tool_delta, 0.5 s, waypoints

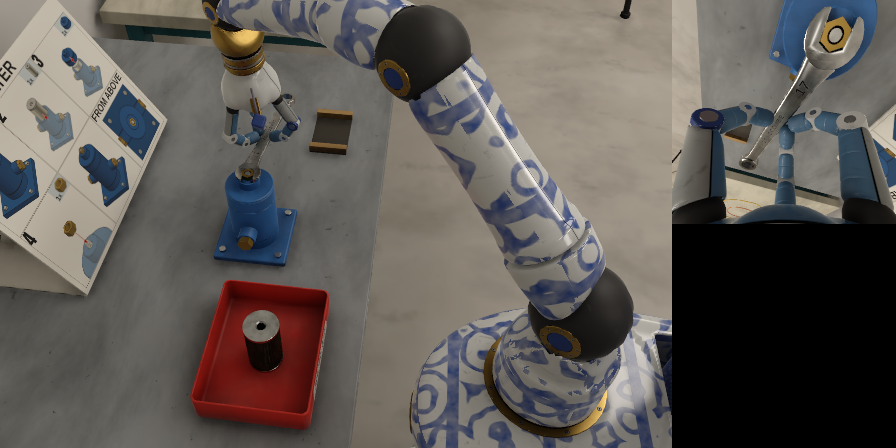R -120 718 794, 8 100 4, -96 6 29, 13, tips 0 -21 133, 10 9 130, -6 7 133. Base. Camera 861, 0 76 65, 100 0 0

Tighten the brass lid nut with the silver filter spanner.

R505458502506503553487t500505498i498496499m504493496 B500500500
